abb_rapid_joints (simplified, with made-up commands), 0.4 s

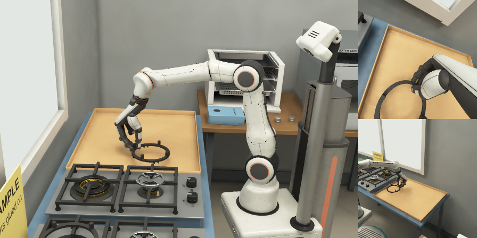R joints 30 8 98 -20 67 -12, 531 -252 860, -27 19 -94, 77 -54 -33, 6, tips 21 52 176, 34 78 178, 8 79 177, -14 60 80, -31 59 72. Torso joints 289. Base. Camera 671 1443 1676, -17 -91 -38, -98 17 3
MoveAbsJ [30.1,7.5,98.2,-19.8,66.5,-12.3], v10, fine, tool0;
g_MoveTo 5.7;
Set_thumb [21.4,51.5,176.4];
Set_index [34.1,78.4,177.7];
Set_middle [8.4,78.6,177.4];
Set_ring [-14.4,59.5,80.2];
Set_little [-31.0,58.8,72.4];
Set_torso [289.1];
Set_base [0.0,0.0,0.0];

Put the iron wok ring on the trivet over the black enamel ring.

MoveAbsJ [30.2,8.3,96.4,-20.4,69.1,-13.4], v20, fine, tool0;
g_MoveTo 0.0;
Set_thumb [24.4,80.9,165.3];
Set_index [30.8,64.0,172.0];
Set_middle [7.5,65.0,171.3];
Set_ring [-14.4,61.5,79.2];
Set_little [-31.0,59.8,72.4];
